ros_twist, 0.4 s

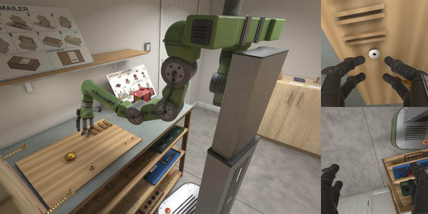R 164 -462 90, 0 0 -100, 0 100 0, 126, tips 18 -74 147, 18 74 147, -18 74 147, -18 -74 147. L 519 474 59, -2 29 -96, -100 -5 1, 35, tips 18 26 147, 18 -25 146, -18 -25 147, -18 25 146. Base. Camera -325 650 635, 66 -58 -48, -65 -76 3

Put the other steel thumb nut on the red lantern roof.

right_twist: {linear: {x: 0.000, y: 0.000, z: 0.000}, angular: {x: 0.00, y: 0.00, z: 0.00}}
right_gripper: {position: 0.126}
right_thumb: {thumb_x: 0.000, thumb_y: 0.000, thumb_z: 0.000}
right_index: {index_x: 0.000, index_y: 0.000, index_z: 0.000}
right_middle: {middle_x: 0.000, middle_y: 0.000, middle_z: 0.000}
right_ring: {ring_x: 0.000, ring_y: 0.000, ring_z: 0.000}
left_twist: {linear: {x: -0.002, y: 0.000, z: -0.004}, angular: {x: -0.01, y: 0.00, z: 0.02}}
left_gripper: {position: 0.036}
left_thumb: {thumb_x: 0.000, thumb_y: 0.000, thumb_z: 0.000}
left_index: {index_x: 0.000, index_y: 0.000, index_z: 0.000}
left_middle: {middle_x: 0.000, middle_y: 0.000, middle_z: 0.000}
left_ring: {ring_x: 0.000, ring_y: 0.000, ring_z: 0.000}
cmd_vel: {linear: {x: 0.000, y: 0.000}, angular: {z: 0.000}}
